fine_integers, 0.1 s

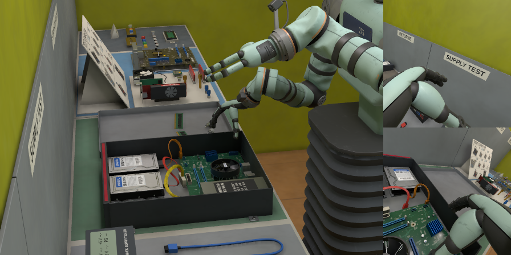R 378 -195 121, 30 17 -94, 49 -87 0, 81, tips 12 -14 101, 17 92 102, 4 93 104. L 483 296 488, 76 -46 -46, -54 -84 -4, 81, tips 13 10 103, 18 -89 104, 3 -89 105. Base. Camera 705 1477 898, -13 -90 -41, -99 15 -2
37823,-19544,12055,-29090,-7603,-5147,8060,1248,-1419,10116,1735,9211,10249,364,9260,10394,48275,29609,48810,23696,-7219,14674,8060,1268,1027,10333,1783,-8898,10428,344,-8947,10526,0,0,0

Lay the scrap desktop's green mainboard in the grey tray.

37726,-14887,10913,-29249,-7515,-4919,8060,1261,-1331,10148,1742,9282,10239,363,9196,10388,48241,29593,48794,23687,-7223,14664,8060,1267,1025,10334,1783,-8896,10429,344,-8945,10527,-13,-7,-4
